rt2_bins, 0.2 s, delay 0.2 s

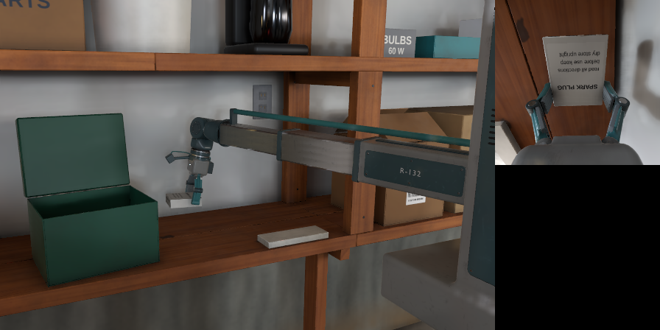R 889 350 76, 2 20 -98, 100 -8 0, 77. Base. Camera -508 813 485, 89 -42 -20, -43 -90 1

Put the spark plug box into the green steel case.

0 106 147 149 130 127 133 74 128 128 128
